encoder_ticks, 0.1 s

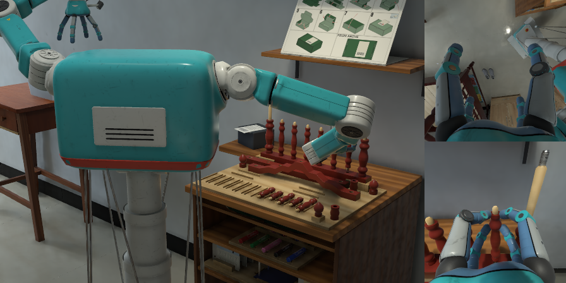R joints -15 77 -27 111 -47 -67 -98, 391 -624 185, 82 -57 1, -40 -58 -71, 25, tips 0 -18 122, 18 0 123, 0 20 122, -20 0 122. L joints 104 70 -65 88 -67 114 -44, 439 312 505, 0 0 -100, 0 -100 0, 126, tips 0 73 123, 73 0 123, 0 -73 123, -73 0 123. Torso joints 500. Base. Camera -1501 -368 746, 95 11 -30, 11 -99 -1
1874,2923,1740,3306,1508,1287,933,25,0,-18,122,18,0,123,0,20,122,-20,0,122,3234,2850,1311,3044,1286,3350,1553,126,0,73,123,73,0,123,0,-73,123,-73,0,123,500,0,0,2048

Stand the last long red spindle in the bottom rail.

1878,2911,1733,3296,1496,1289,938,10,0,-10,119,4,-2,116,-1,10,117,-8,-2,117,3234,2850,1311,3044,1286,3350,1553,126,0,73,123,73,0,123,0,-73,123,-73,0,123,500,0,0,2048
